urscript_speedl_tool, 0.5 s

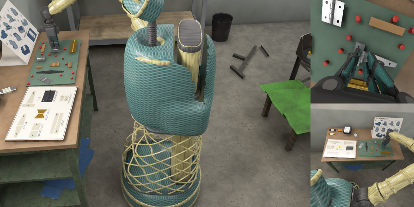R -679 1151 1869, 0 100 0, -9 0 100, 20. Base. Camera 1208, 0 67 74, 100 0 0

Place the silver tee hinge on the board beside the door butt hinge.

speedl(in_tool([-0.001, 0.000, 0.038, 0.00, 0.00, 0.00]), a=5)
rq_move(210)
set_base([0.000, 0.000, 0.000])
